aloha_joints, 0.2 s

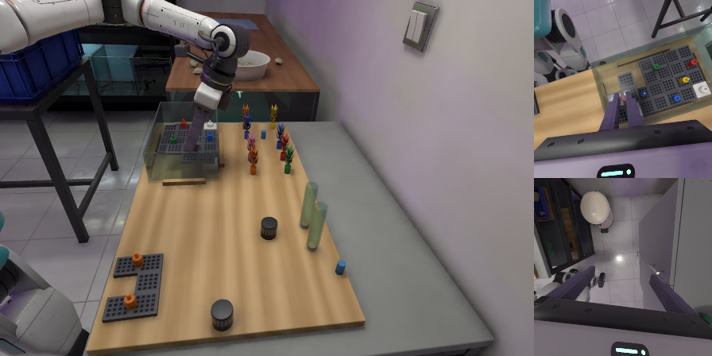R joints -32 126 30 88 121 -84 16, 460 -420 233, 0 0 -100, 0 -100 0, 128. L joints 106 75 -112 99 -77 103 26, 330 431 99, -39 -1 -92, -4 100 0, 14. Torso joints 352. Base. Camera 542 -206 486, -3 81 -59, 100 8 6
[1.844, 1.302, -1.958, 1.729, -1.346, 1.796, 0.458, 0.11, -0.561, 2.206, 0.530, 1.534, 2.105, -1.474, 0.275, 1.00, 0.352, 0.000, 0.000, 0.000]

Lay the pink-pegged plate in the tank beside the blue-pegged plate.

[1.797, 1.299, -1.970, 1.729, -1.368, 1.734, 0.454, 0.00, -0.561, 2.206, 0.529, 1.534, 2.105, -1.474, 0.275, 1.00, 0.352, 0.000, 0.000, 0.000]
